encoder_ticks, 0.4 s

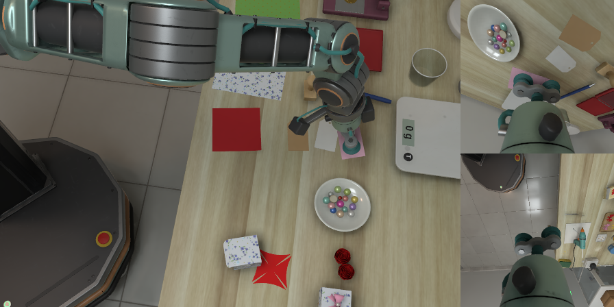R joints 144 -7 50 79 51 -61 34, 517 23 322, 0 1 -100, 57 82 1, 40. L joints 119 18 -57 88 -41 -15 42, 482 652 83, 19 18 -97, -88 46 -9, 0. Torso joints 575. Camera 687 229 940, -33 24 -91, 59 80 0
3689,1965,2622,2950,2631,1351,2432,40,3401,2254,1403,3044,1577,1876,2526,0,575

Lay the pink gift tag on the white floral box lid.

3690,1964,2622,2949,2631,1350,2432,40,3454,2077,1423,3252,1615,2039,2542,0,574
